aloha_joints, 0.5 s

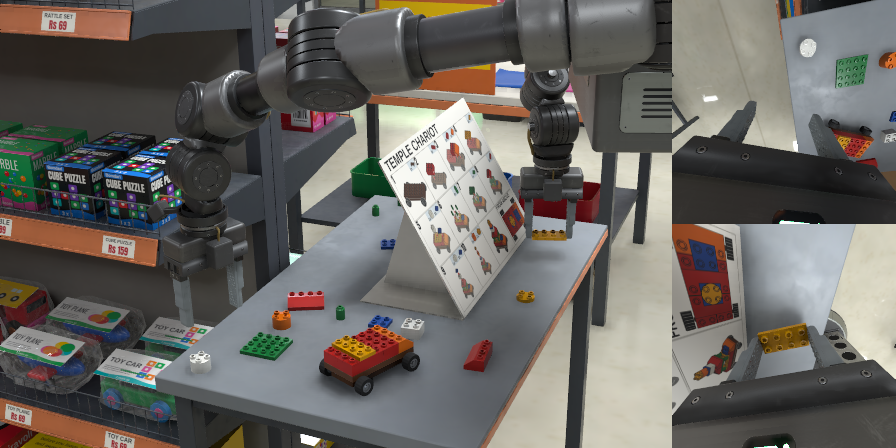R joints 37 79 -115 126 -17 -44 16, 129 -430 55, 0 0 -100, -100 -1 0, 63. L joints 83 -5 -127 40 -60 22 -77, 639 100 150, 0 0 -100, -65 -76 0, 74. Torso joints 885. Base. Camera 269 1327 788, 14 -92 -38, -99 -13 -4
[1.450, -0.093, -2.220, 0.697, -1.039, 0.387, -1.340, 0.68, 0.640, 1.372, -2.011, 2.197, -0.292, -0.770, 0.280, 0.57, 0.885, 0.000, 0.000, 0.000]

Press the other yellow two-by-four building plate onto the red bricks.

[1.450, -0.092, -2.219, 0.697, -1.039, 0.388, -1.341, 0.68, 0.928, 0.897, -2.088, 2.326, -0.957, -0.966, 1.389, 0.48, 0.885, 0.000, 0.000, 0.001]
